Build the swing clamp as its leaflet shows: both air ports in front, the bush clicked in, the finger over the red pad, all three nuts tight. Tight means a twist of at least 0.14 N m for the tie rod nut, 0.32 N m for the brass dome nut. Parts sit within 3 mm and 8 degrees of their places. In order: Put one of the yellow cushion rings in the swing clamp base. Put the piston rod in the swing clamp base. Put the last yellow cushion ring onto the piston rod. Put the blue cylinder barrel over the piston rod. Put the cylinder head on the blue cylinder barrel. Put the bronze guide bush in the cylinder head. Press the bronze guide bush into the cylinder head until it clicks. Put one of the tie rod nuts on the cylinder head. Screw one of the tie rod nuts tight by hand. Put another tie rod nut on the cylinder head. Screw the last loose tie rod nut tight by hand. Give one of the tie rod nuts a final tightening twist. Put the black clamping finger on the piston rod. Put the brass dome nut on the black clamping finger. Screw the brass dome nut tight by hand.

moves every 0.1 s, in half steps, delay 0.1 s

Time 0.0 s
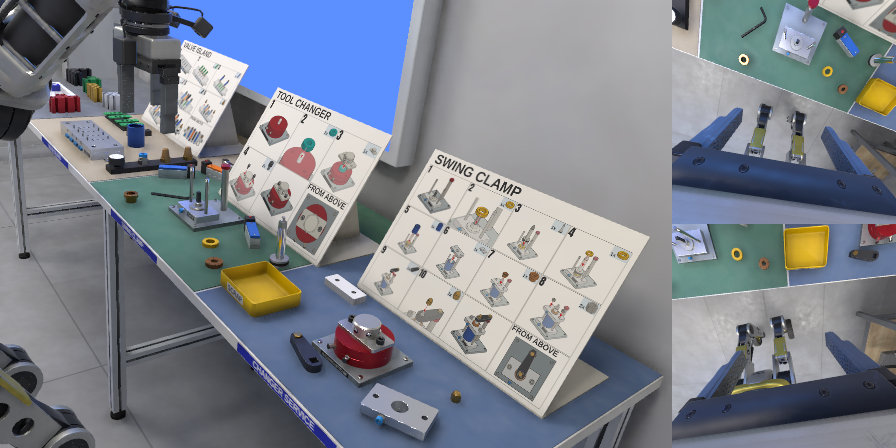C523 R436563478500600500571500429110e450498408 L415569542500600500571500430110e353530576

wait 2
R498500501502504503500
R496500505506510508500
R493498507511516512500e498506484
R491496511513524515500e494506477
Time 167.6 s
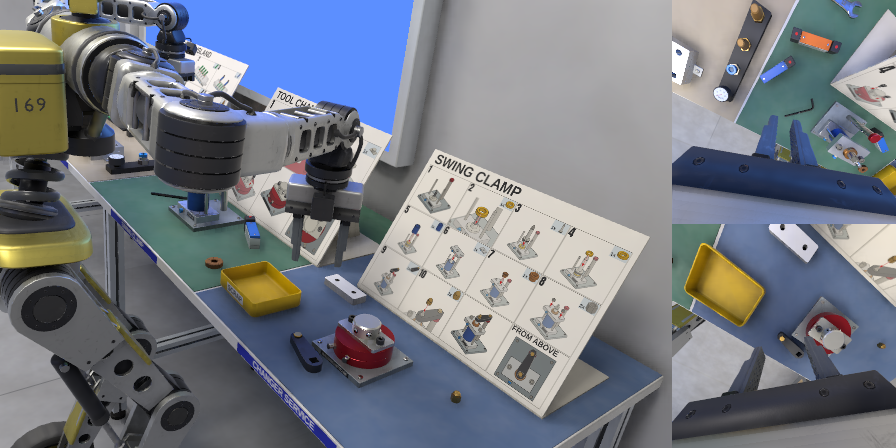C523 R507607461500600500600500497048e472545399 L412593611500600499583500445019e342539623

R508518440500460500493e453496480
R508520440500460500500 L500500503
R508520443500460500492
R507524448498462501500
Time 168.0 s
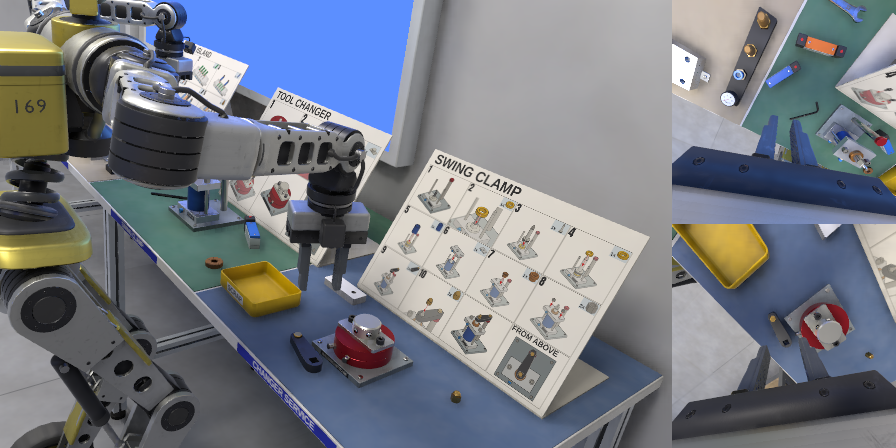C523 R509611448500600501597500525033e463543395 L410593613499600500583500444019e339542622

R506530456500466500500
R503540470499478498500
R502546482
R501532494
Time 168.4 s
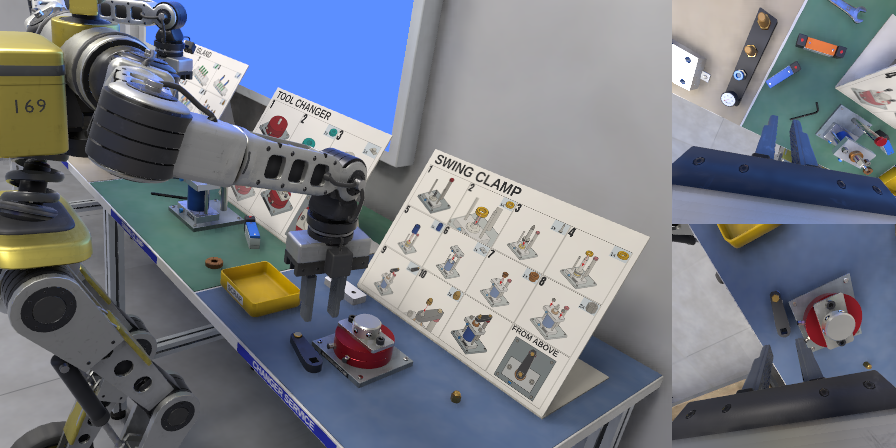C523 R510618440500600500590500545033e458542394 L410593613499600500583500444019e339541622

hold
hold
R500500500
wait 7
R499518498
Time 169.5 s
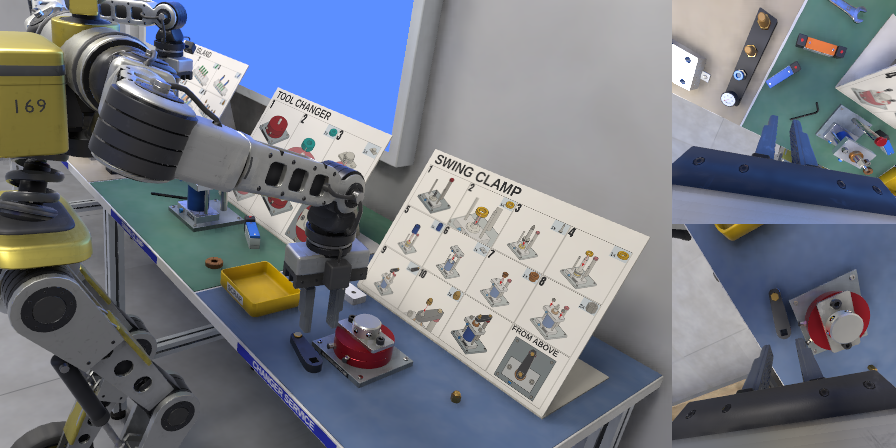C523 R510621440500600500590500544033e459541394 L410593613499600500583501444019e339541622

R499536498
R500544497501502502500
R502540499
R499538498e511510502
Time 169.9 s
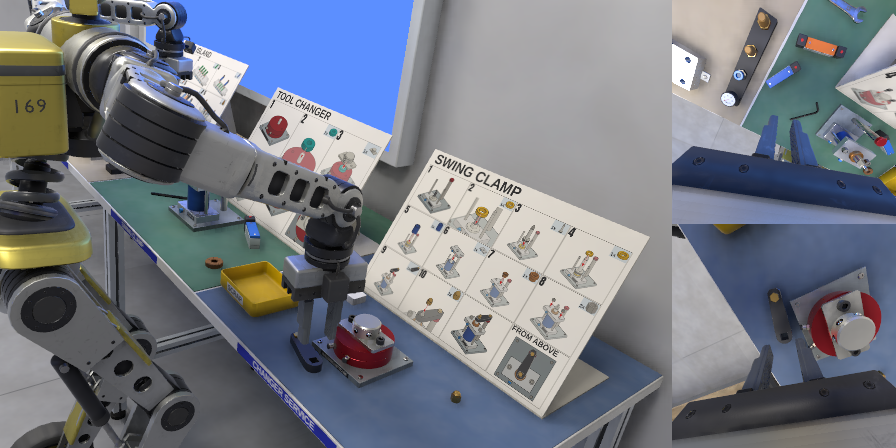C523 R510627439500600500590500544033e462542395 L410593613499600500583501444019e339541622

R500534500
R500530500
R500526500
R500522500
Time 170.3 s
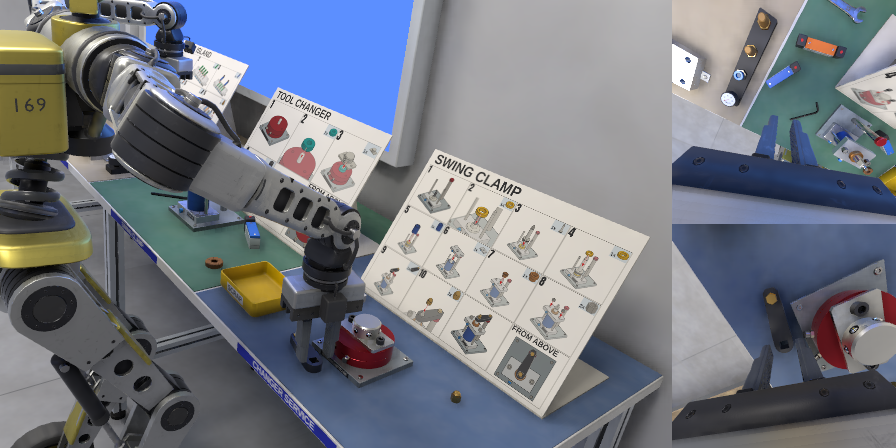C523 R510635439500600500590500544033e465543396 L411593613499600500583500444019e339541622

R500518500
hold
R500504500
hold
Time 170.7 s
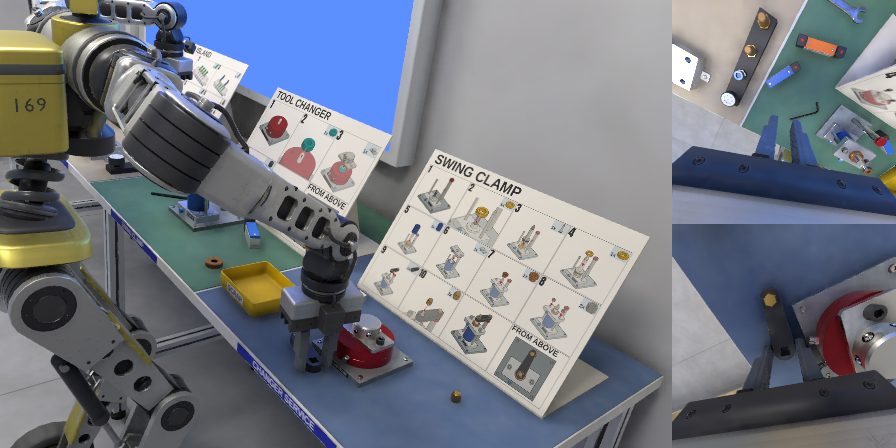C523 R510639439499600500590500543033e467544397 L410593613499600500583501444019e339541622

hold
R500500500500500500467
hold
hold
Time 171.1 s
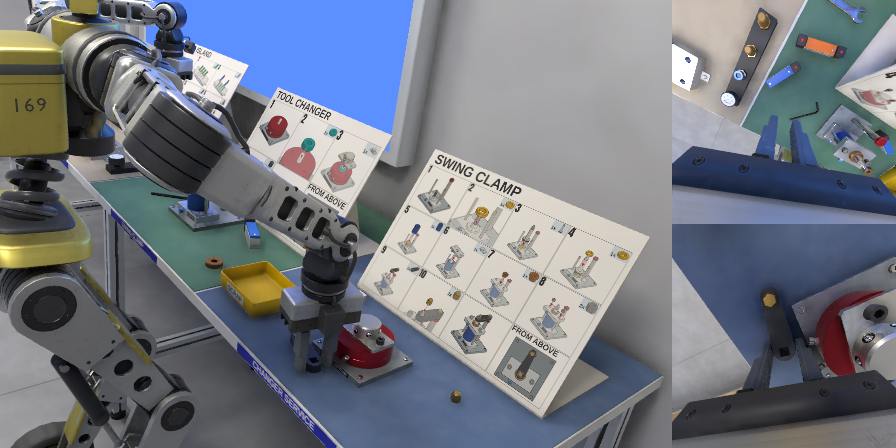C523 R510639439500600500590500543028e467544397 L410593613499600500583501444019e339541622

hold
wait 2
R500472500
R500444500
R500416500
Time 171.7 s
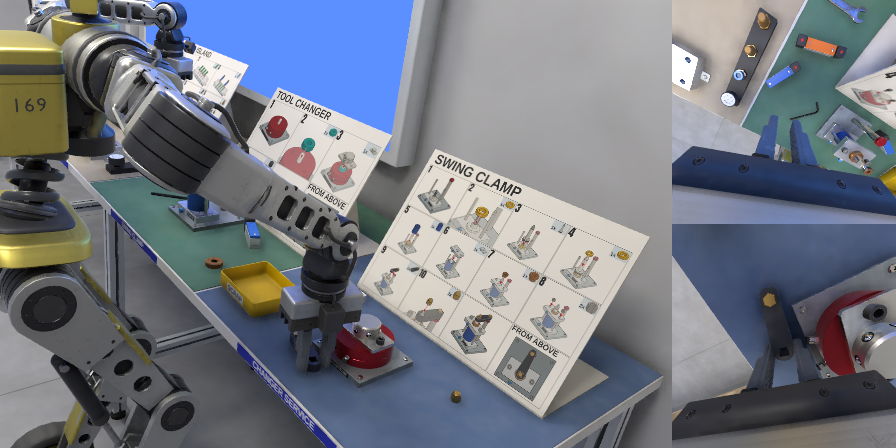C523 R510637439500600500590500544026e466544397 L411593613499600500583501444019e339541622

R499402506e457496484
R492404526500506500500
R483418552500514500500
R475446578500522500500
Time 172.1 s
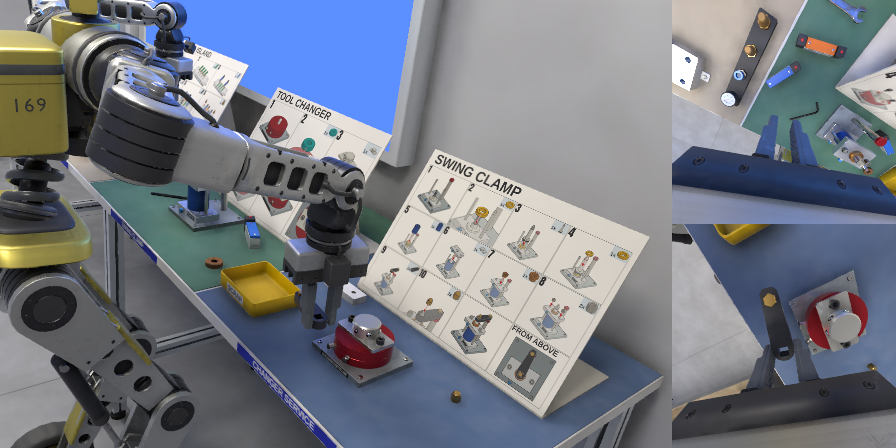C523 R509618441500600500591500542026e459542394 L410593613499600500583501444019e339541622

R469472597501526502500
R466486603501528502500
R466488603501528502500
R466486603500528500500
